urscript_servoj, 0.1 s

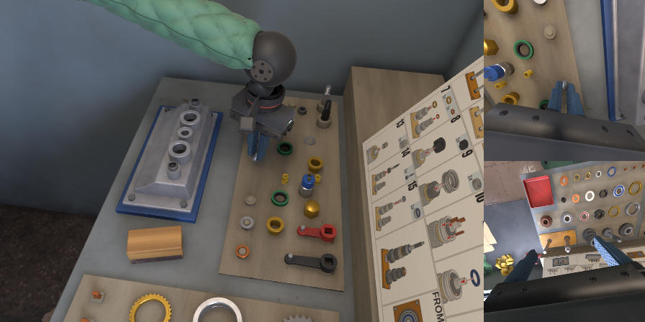R joints 108 43 -88 118 -71 96 -104, 633 -105 400, 0 0 -100, 0 100 0, 110. L joints 78 74 -92 92 91 -78 76, 721 622 41, -5 -7 -100, -85 52 0, 11. Torso joints 668. Base. Camera 710 112 601, -2 65 -76, 100 6 2
servoj([1.8932, 0.7435, -1.5365, 2.0546, -1.2478, 1.6794, -1.8078]) # right
rq_move(0) # right
servoj([1.3625, 1.2933, -1.6018, 1.6080, 1.5806, -1.3571, 1.3269]) # left
rq_move(230) # left
set_torso([0.668])
set_base([0.000, 0.000, 0.0000])

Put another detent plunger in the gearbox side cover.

servoj([1.3800, 1.3122, -1.6295, 1.6963, 1.4016, -1.3150, 1.4375]) # left
rq_move(236) # left
set_base([0.000, 0.000, 0.0004])
